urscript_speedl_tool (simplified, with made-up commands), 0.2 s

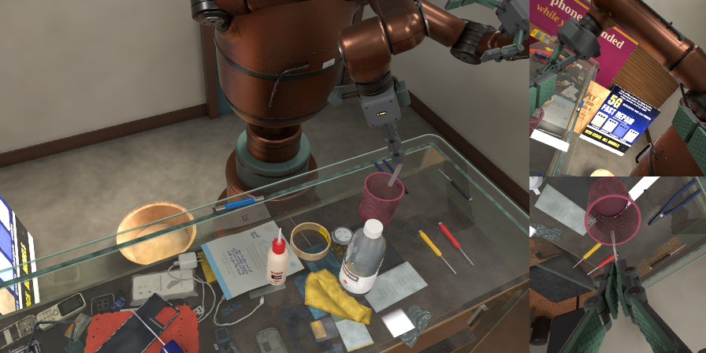R 291 609 659, 44 90 -3, 9 -1 100, 2. L 438 437 865, -93 7 -35, -35 -32 88, 138. Camera 814, 2 72 69, 100 -3 0

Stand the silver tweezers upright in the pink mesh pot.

right: speedl(in_tool([0.072, -0.001, 0.155, 0.00, 0.00, 0.00]), a=5)
right: rq_move(255)
left: speedl(in_tool([0.000, 0.000, 0.000, 0.00, 0.00, 0.00]), a=5)
left: rq_move(0)
